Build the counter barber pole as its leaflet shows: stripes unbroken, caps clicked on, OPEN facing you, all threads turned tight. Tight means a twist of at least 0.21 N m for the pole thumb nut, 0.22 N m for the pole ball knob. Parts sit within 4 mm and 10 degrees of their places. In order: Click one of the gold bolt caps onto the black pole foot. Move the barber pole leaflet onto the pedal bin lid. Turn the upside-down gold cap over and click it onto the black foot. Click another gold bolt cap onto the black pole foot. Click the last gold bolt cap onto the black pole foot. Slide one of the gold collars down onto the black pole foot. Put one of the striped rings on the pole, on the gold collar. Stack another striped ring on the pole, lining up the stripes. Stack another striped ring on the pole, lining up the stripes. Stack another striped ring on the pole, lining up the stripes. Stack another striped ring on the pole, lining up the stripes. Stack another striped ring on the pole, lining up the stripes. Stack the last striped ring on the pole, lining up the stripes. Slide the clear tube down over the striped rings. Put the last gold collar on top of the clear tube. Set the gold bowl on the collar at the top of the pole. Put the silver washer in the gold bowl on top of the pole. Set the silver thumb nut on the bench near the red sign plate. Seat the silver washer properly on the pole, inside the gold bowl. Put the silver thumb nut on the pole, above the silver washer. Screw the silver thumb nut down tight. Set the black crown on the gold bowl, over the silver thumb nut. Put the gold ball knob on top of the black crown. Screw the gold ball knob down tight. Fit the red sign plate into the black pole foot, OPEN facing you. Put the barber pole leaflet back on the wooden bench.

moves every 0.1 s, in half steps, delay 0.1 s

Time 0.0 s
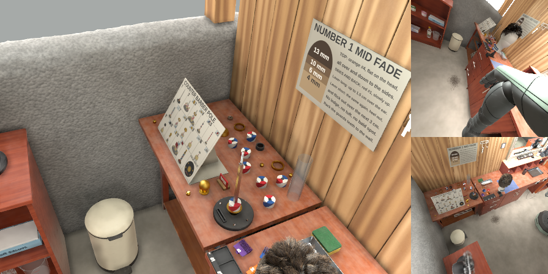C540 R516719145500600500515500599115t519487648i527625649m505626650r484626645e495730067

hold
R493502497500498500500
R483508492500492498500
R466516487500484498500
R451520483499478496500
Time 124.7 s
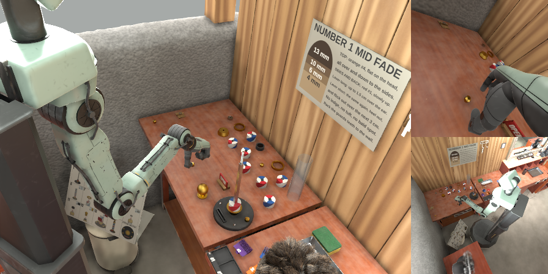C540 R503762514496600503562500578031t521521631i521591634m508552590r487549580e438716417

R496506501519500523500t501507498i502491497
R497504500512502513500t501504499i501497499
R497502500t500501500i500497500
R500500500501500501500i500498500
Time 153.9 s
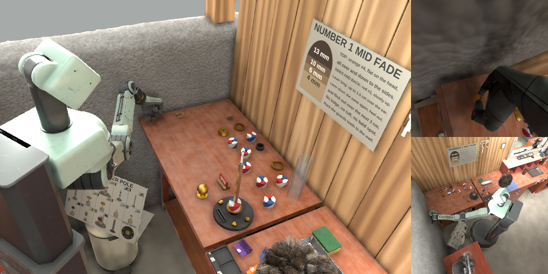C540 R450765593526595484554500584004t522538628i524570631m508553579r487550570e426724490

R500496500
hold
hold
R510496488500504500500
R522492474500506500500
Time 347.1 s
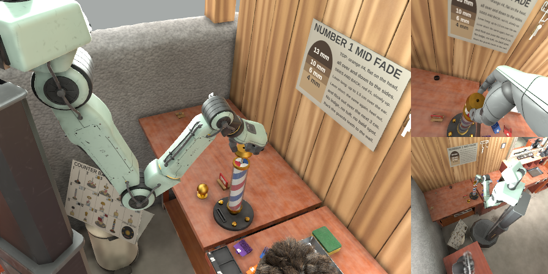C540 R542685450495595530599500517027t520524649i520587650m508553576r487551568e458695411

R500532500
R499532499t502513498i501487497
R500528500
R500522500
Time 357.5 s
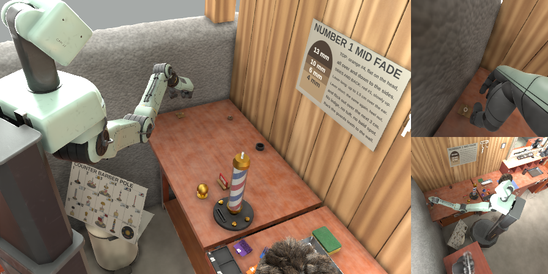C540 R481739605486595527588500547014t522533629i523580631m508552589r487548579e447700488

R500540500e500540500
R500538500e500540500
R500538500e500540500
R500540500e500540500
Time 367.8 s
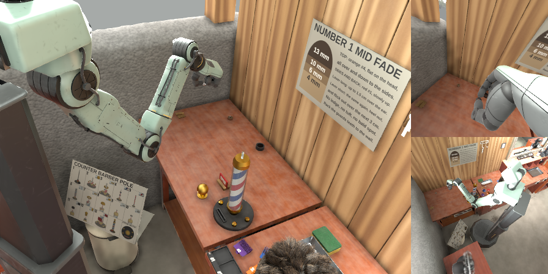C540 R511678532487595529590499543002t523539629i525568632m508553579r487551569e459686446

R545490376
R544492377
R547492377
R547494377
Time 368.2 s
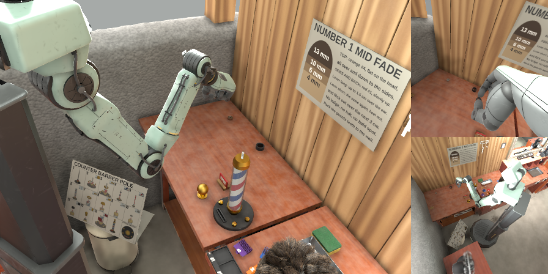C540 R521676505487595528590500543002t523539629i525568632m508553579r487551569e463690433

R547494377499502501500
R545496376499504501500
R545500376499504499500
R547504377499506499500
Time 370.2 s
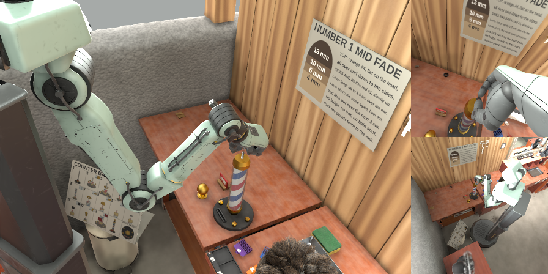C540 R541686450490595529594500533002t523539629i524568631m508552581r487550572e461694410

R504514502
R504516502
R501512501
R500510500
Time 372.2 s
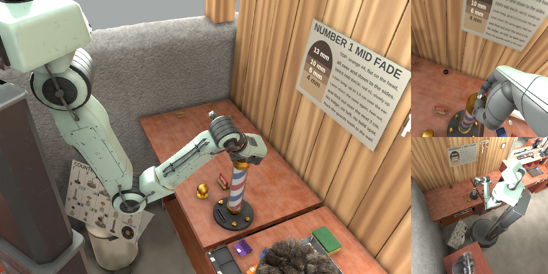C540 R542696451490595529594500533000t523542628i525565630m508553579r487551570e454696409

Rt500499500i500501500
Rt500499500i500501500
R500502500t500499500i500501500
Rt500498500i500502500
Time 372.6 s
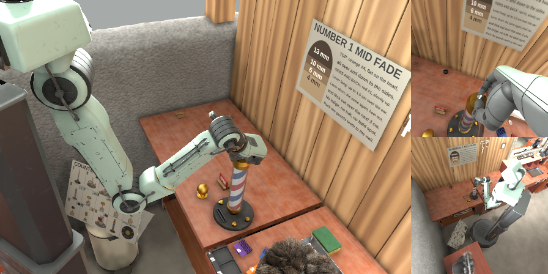C540 R542696451490595529594500533000t523541628i525566630m508553580r487551571e454696409

Rt500494500i499506500r500499500
Rt500490501i498514500m500499505r500498504
Rt499489502i497515500m500499506r500498506
Rt499491502i498512500m500500507r500499506
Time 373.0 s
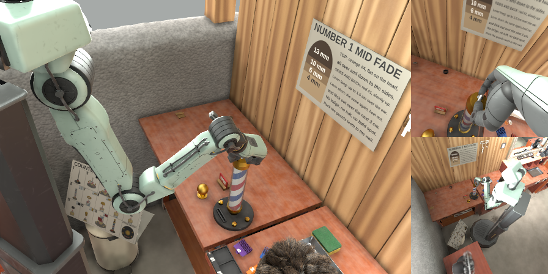C540 R542696451490595529594500533014t523532628i523579630m508552584r487549575e454696409

R498494504t499498501i499504500m500500505r500500505
R495482513t499503501i500497501
R493464525500498500500t500505500
R490448539499496499500t500505499i500496500
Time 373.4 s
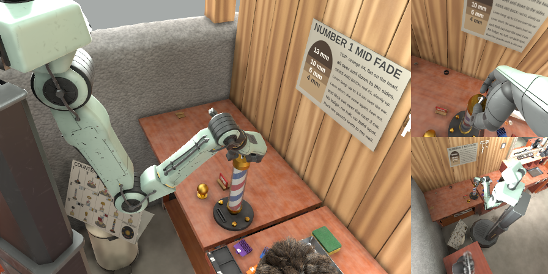C540 R542694452490595529594500534016t522531629i523581631m508552589r487549580e455696410

R492444556494490497500t500502499m500500499r500500499
R500450574487482495500t500498500i500499500m499500500r500499500
R508456594481472491500t500494500i499506500
R512456612476464486500t500491501i499509500m500500501
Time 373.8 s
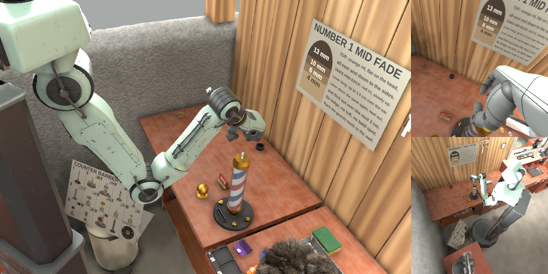C540 R541681469491598518589499546015t522531628i523580631m508552589r487548580e468690420

R513456622475462485500t500494500
R512456628477462484500
R511458629479462481500
R510460628484462480500
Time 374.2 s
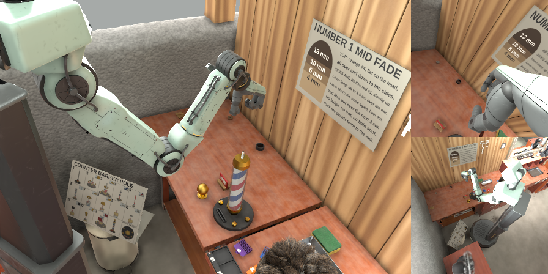C540 R544672496501600498571501570025t522526629i522587631m508552590r487548580e480679440

R510462628485462478500r500501500
R511462626488464478500
R510462625488466478500
R508464626491466478500
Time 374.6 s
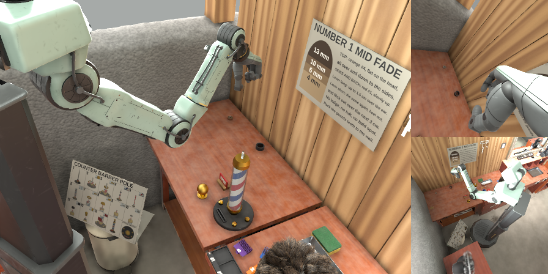C540 R547663524517598488550501587025t522525629i522587631m508552590r487549580e483666458

R508464626492464477500
R510464625494464476500
R511464624498464474500
R511464624499464476500
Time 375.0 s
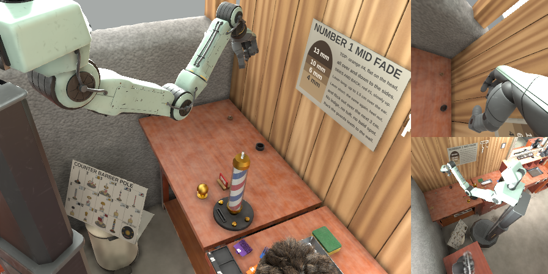C540 R550655552537592489524502597025t522525629i522587631m508552590r487549580e483651473

R510464622500464473500
R509464618501464472500
R506466612504464472500
R506464606505466470500
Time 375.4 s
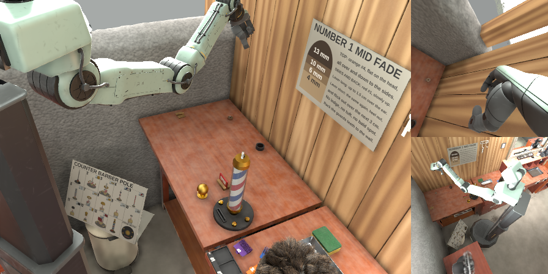C540 R552648575553585498501502600025t522525629i522587631m508552590r487549580e483638482

R506466601508466471500
R504468592511466471500
R504470581511468471500
R503474565509474475500
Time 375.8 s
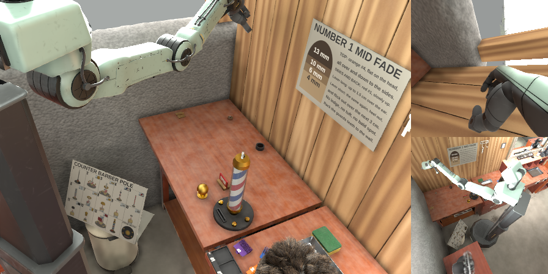C540 R553639598568571516477501597025t522525629i522587631m508552590r487549580e481622490

R502480552509478481500
R503486535508484485500
R505492520507490490500
R505498509504494496500
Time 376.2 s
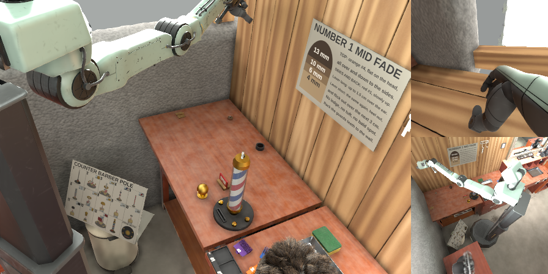C540 R553634609574560529463501593025t522525629i522587631m508552590r487549580e481610492

hold
hold
hold
R500500500
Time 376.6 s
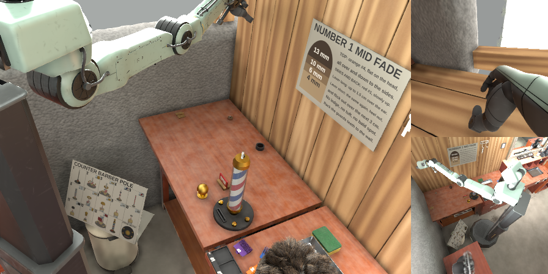C540 R553634610575559531461500592025t522525629i522587631m508552590r487549580e482609492

hold
R500502500
R500506500
R500512500e499516499
R500520500e499524499
R500526500e499528499
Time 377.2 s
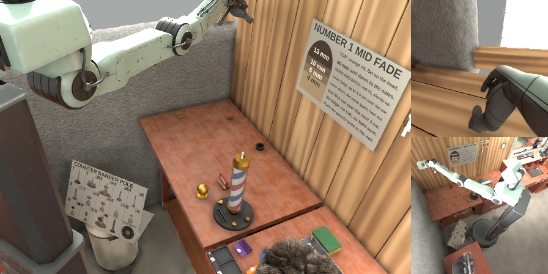C540 R553637610574559531461500592025t522525629i522587631m508552590r487549580e482612492

R500528500e500532500
R500538500e500540500
R500542500e500544500
R500546500e500548500
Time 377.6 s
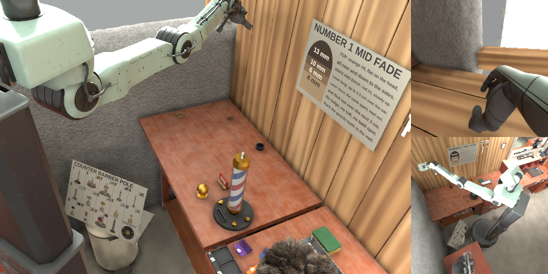C540 R553643610574559531461500592025t522525629i522587631m508552590r487549580e482618492

R500552500e499550499
R500558500e499552499
R500550500e500548500
R500544500e500546500
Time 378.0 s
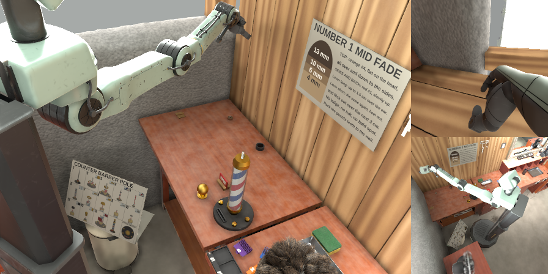C540 R553656610574559531461500592025t522525629i522587631m508552590r487549580e481631492

R500540500e500544500
R500546500e500546500
R500546500e500546500
R500546500e500546500
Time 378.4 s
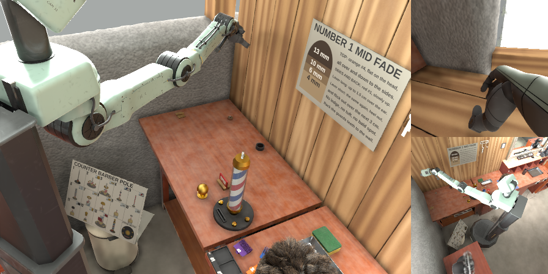C540 R553664610575559531461500592025t522525629i522587631m508552590r487549580e482638492

R500542500e500546500
R500544500e500546500
R500544500e500546500
R500546500e500546500
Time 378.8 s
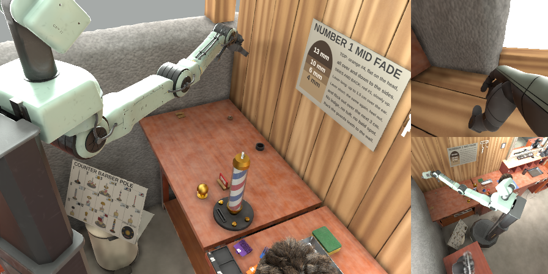C540 R553675610575559531461500592025t522525629i522587631m508552590r487549580e482649492

R500546500e500546500
R500542500e500544500
R500542500e500544500
R500544500e500546500
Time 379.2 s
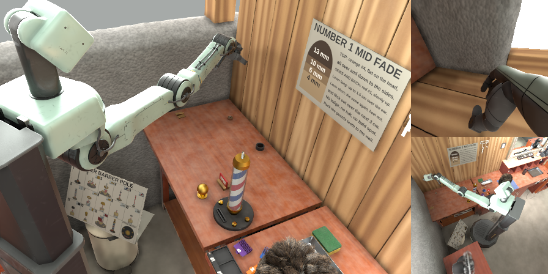C540 R553685610574559531461500592025t522525629i522587631m508552590r487549580e482659492

R500546500e500546500
R500546500e500546500
R500546500e500546500
R500544500e500546500
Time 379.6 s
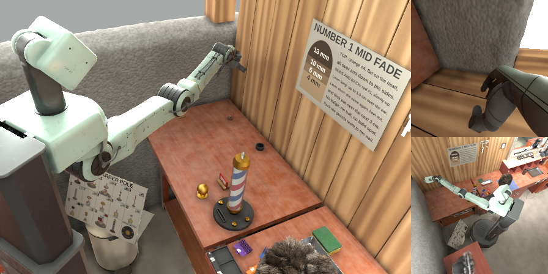C540 R553695610575559531461500592025t522525629i522587631m508552590r487549580e482669492

R500544500e500546500
R500542500e500546500
R500542500e500544500
R500544500e500544500
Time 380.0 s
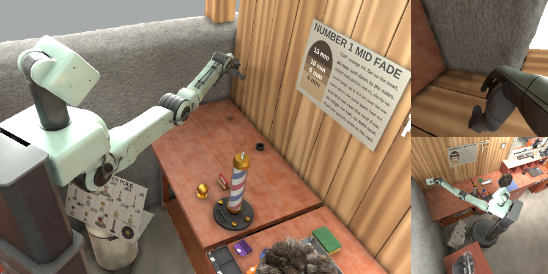C540 R553706610575559531461500592025t522525629i522587631m508552590r487549580e482681492

R500546500e500546500
R500544500e500546500
R500542500e500546500
R500542500e500546500
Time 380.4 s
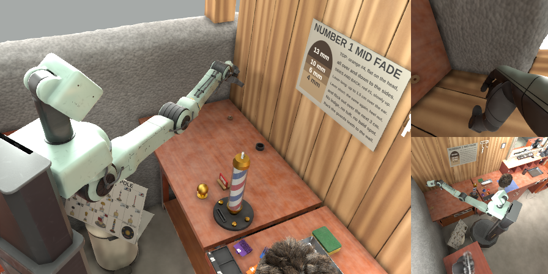C540 R553715610575559531461500592025t522525629i522587631m508552590r487549580e482689492

R500546500e500546500
R500546500e500546500
R500544500e500544500
R500538500e500542500
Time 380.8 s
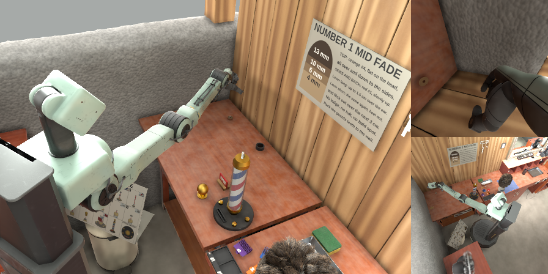C540 R553725610575559531461500592025t522525629i522587631m508552590r487549580e482699492

R500532500e500540500
R500528500e500532500
R500522500e501522499
R500514500e499514499
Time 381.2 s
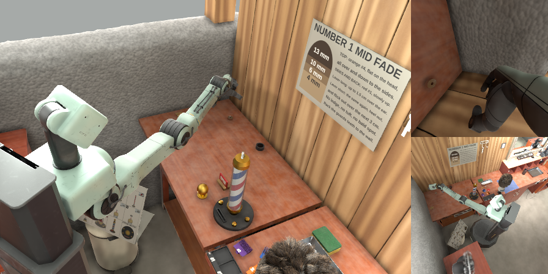C540 R553732610574559531461500592025t522525629i522587631m508552590r487549580e482707492

R500508500
hold
hold
hold
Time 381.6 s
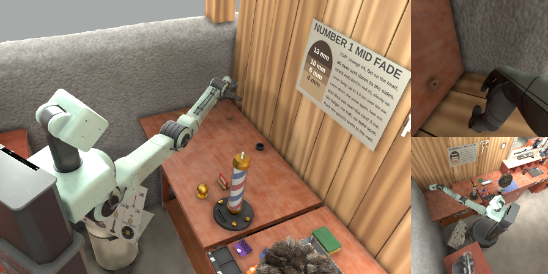C540 R553734610575559531461500592025t522525629i522587631m508552590r487549580e482708492

R500504500
R500512500e500518500
R500526500e500534500
R500542500e499544499
R500550500e499550499
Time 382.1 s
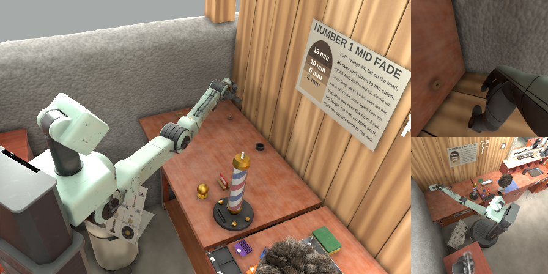C540 R553739610574559531461500592025t522525629i522587631m508552590r487549580e482715492

R500558500e499554499
R500556500e499552499
R500548500e500548500
R500544500e500546500
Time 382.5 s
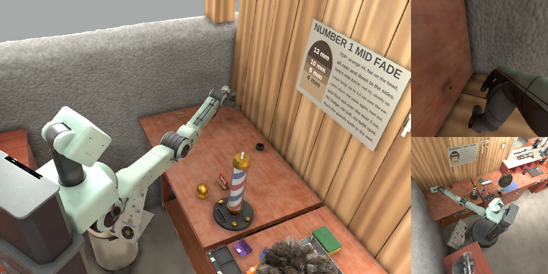C540 R553749610575559531461500592025t522525629i522587631m508552590r487549580e482723492

R500544500e500546500
R500542500e500544500
R500532500e500540500
R500516500
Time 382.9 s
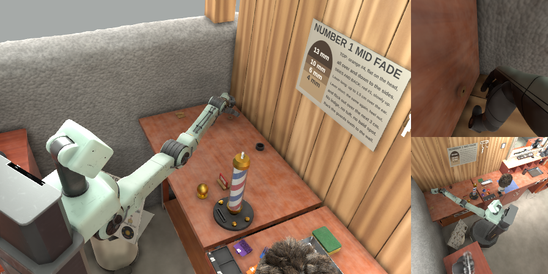C540 R553760610574559531461500592025t522525629i522587631m508552590r487549580e482735492

R500504500
hold
hold
hold
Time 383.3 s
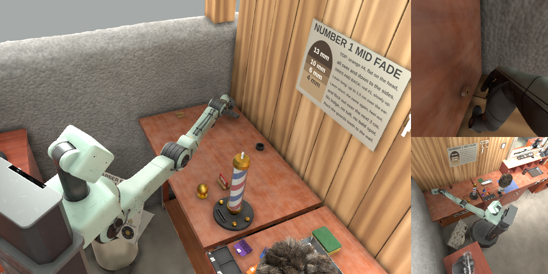C540 R553761610575559531461500592025t522525629i522587631m508552590r487549580e482735492

hold
R494512497
R490524495
R487534495
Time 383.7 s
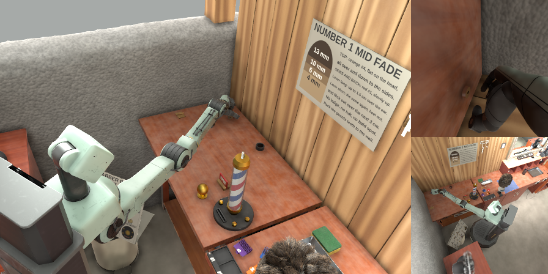C540 R553763609574559531461500592025t522525629i522587631m508552590r487549580e481740492

R490534495501502499500
R494528497
R499518499
R500510500
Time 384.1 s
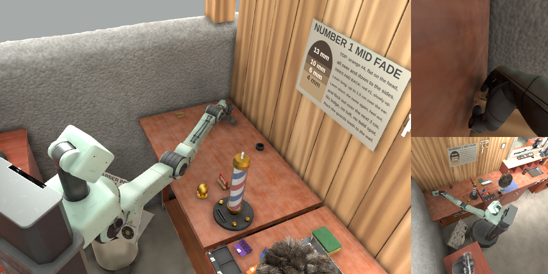C540 R551769609575558531462500593025t522525629i522587631m508552590r487549580e480747491

hold
hold
Rt500502500i500498500
Rt501505500i501495500
hold
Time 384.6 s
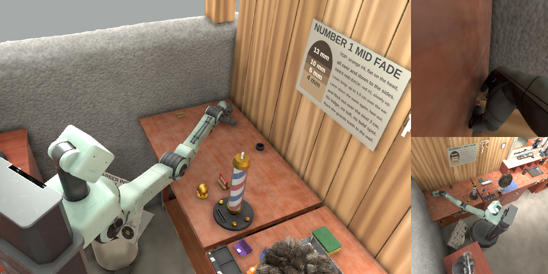C540 R551770609575558531462500593024t522526628i522586630m508552590r487549580e480747491

Ri501495500
Rt500502500i500495500
Rt500502500i500495500
Rt500502500i500495500
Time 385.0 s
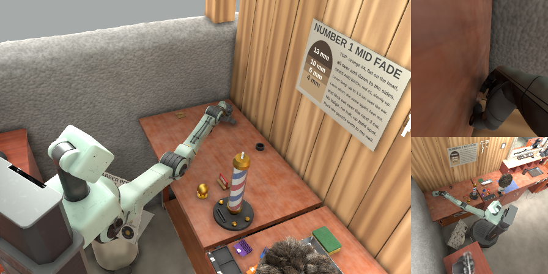C540 R551770609575558531462500593016t522531628i523579631m508552590r487549580e480747491

Rt500503500i500495500
Rt500504500i501495500
Rt500500499i500499499
Rt500502499i500497498m500500497r500500497
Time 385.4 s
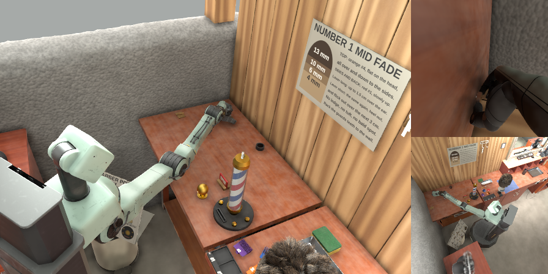C540 R551770609575558531462499593012t522533629i523576631m508552590r487549580e480747491

Ri501497498m500499496r500500496
hold
Rt501503499i501496499m500500496r500500497
R500500500t500502499m500500496r500500497
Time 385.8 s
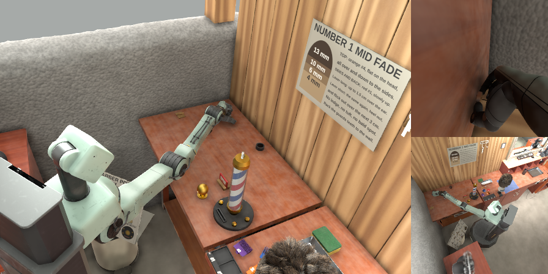C540 R551770609575558531462499593011t522534629i524576630m508551586r487549576e480747491

R500494500m500500496r500500497
R500488500m500500497r500500497
R500476500t500500499i500497499m500501498r500501498
R500470500m500501500
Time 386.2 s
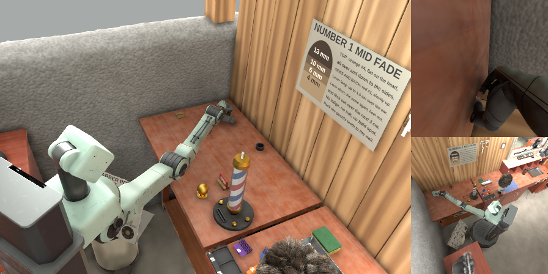C540 R551768609575559531462500593011t522534629i524576631m508552581r487549572e480746491

R500472500r500501500
R499478499r500500501
R500486500
hold
